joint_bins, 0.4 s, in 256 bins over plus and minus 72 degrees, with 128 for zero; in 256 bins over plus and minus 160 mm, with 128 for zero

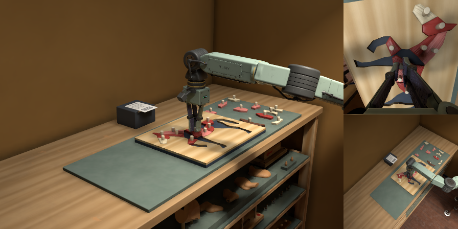R joints -74 111 94 74 69 92 -83, 710 348 70, -1 0 -100, 99 -12 -1, 9. Torso joints 586. Base. Camera -118 1448 617, 61 -71 -34, -76 -65 0

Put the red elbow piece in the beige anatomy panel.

127 127 129 130 129 126 128 0 128 128 128 128
